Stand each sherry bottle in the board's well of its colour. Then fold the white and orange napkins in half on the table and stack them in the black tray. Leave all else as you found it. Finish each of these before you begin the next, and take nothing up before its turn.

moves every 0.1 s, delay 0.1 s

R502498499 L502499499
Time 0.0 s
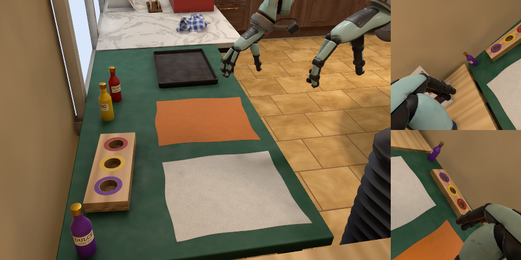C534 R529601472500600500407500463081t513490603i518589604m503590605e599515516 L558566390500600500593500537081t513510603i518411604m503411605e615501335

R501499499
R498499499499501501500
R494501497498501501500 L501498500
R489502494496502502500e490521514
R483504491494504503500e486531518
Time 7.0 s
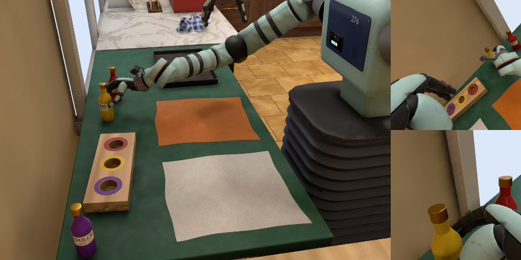C534 R426638498432557455444500583053t513507605i518573606m503574605e532610538 L515566470500600500599500517081t513510603i518411604m503411605e561501405

Rm500498500
Rt500504500i500496500m500495500
Rt500504500
Rt500504500i500496500m500495500
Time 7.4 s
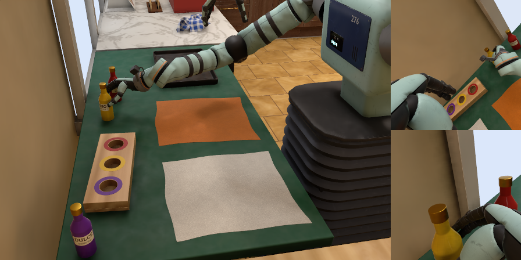C534 R426638498432557455444500583049t513510605i518571606m504571605e532610538 L515566470500600500599500517081t513510603i518411604m503411605e561501405

Rt500504500i500495500m500495500
Rt500504500i500495500m500495500
Rt500504500i500495500m500495500
Rt500499500i500494500m500495500
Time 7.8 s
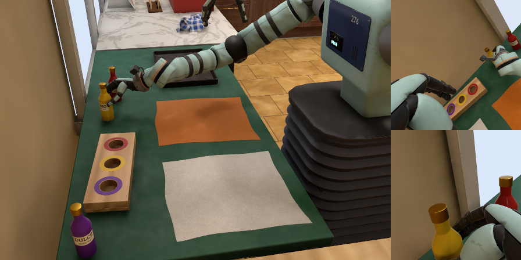C534 R426638498432558455444500583039t513514605i518565606m504565605e532610537 L515566470500600500599500517081t513510603i518411604m503411605e561501405

Rt500503499i500497499m500499499
Rt500508499i500496499m500499499
Rt501514498i500495499m500498499
Rt501512498i500494499
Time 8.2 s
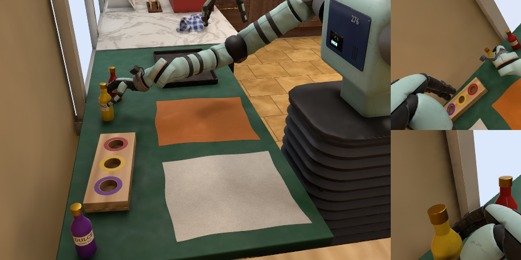C534 R426638498432558455444500583036t513514604i518562605m504563605e532610538 L515566470500600500599500517081t513510603i518411604m503411605e561501405

Rt501512498i500492499m500496499
R501498500
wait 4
R501497499
R502496499
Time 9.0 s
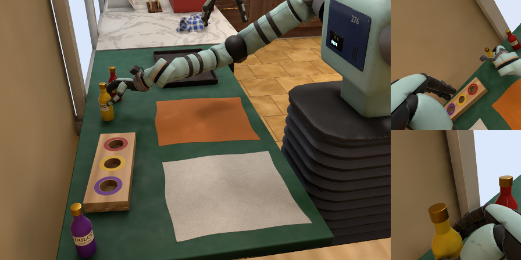C534 R426638498432558455444500583034t513516604i518563606m504563605e532610537 L515566470500600500599500517081t513510603i518411604m503411605e561501405

hold
hold
hold
R501484500
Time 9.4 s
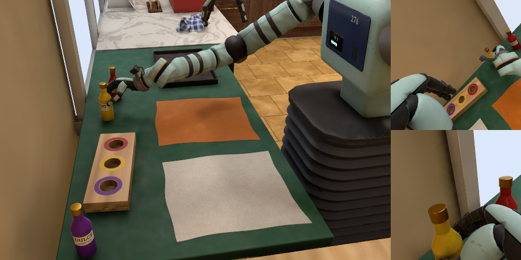C534 R426638498432558455444500583034t513516604i518563606m504563605e532610538 L515566470500600500599500517081t513510603i518411604m503411605e561501405

R502471498
R505468490500498500500
R508470481500496500500
R513479466500494500500e496497491
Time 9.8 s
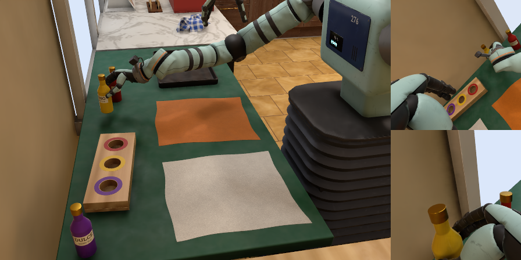C534 R427630497432558454444500583034t512516604i518563606m503563605e531609538 L515566470500600500599500517081t513510603i518411604m503411605e561500405

R516489454500492501500e497499485
R518493450500491501500e499501481
R518494450500491500500e499501479
R519494449499490500500e499499478
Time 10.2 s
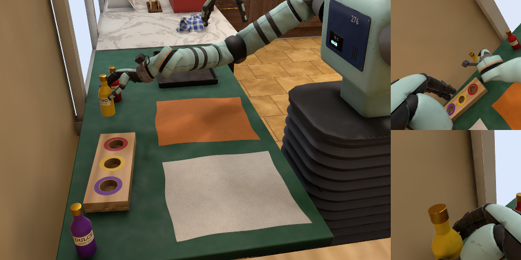C534 R433623478438557447435499576034t512516604i518563606m503563605e531609533 L515566470500600500599500517081t513510603i518411604m503411605e561500405

R518494450499490500500e499498477
R518494450500491500500e498496476
R519495450500491500500e498495475
R518494450500490500500e498493475
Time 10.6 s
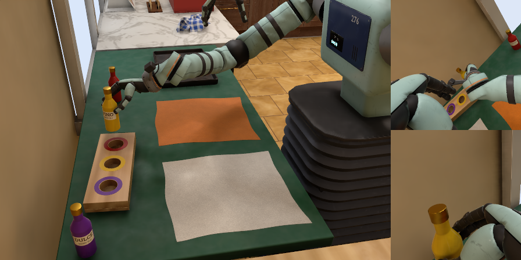C534 R440622459445557439426500567034t512516604i518563606m503563605e531609523 L515566470500600500599500517081t513510603i518411604m503411605e561501405

R518495452500491500500e499492475
R515496460500492500500
R512495470500494500500
R507496484
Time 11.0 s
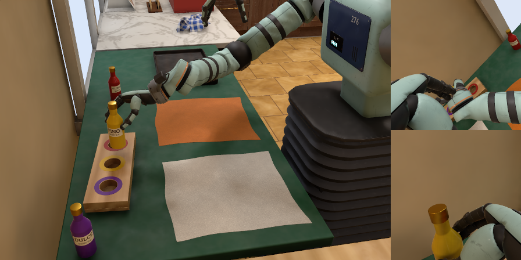C534 R448620435455557432417500555034t512516604i518563606m503563605e530606512 L515566469500600500599500517081t513510603i518411604m503411605e561501405

R503497496499499500500
hold
hold
hold
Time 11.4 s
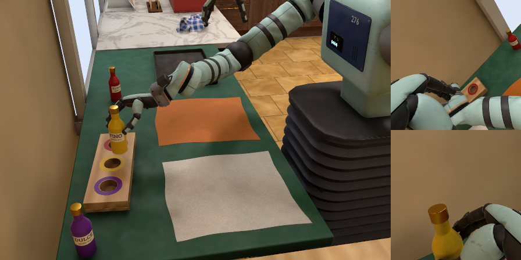C534 R450620431457557430415500553034t512516604i518563606m503563605e531605510 L515566469500600500599500517081t513510603i518411604m503411605e561501405

hold
B503500500
B511502499
B517503499
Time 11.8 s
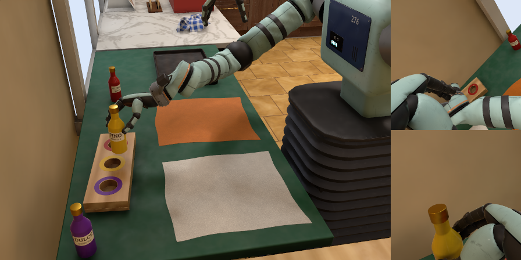C534 R449620431456557430415500553034t512516604i518563606m503563605e530605510 L515566469500600500599500517081t513510603i518411604m503411605e560501405

Rt503511498i499492498 B515502499
hold
hold
hold
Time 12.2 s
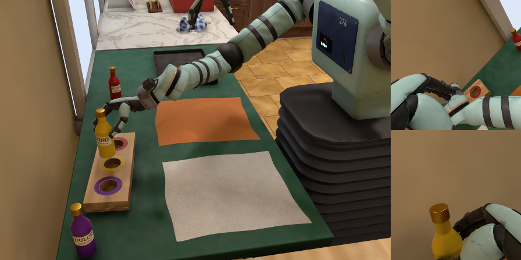C534 R442622429457558431415501553034t513516604i517563605m503563605e525605508 L507567467501600500599499517081t513510603i518411604m503411605e555501403

hold
hold
hold
hold
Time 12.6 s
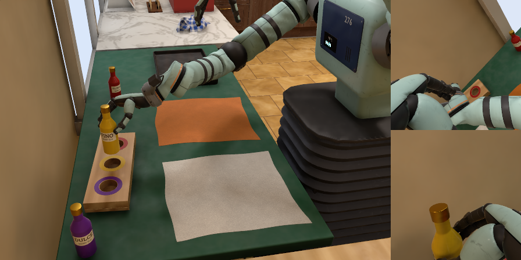C534 R445620430456557430415500553034t514515605i517562605m503562605e525605508 L510566468500600500599500517081t513510603i518411604m503411605e555501404

Rt500512498
hold
hold
R502504501
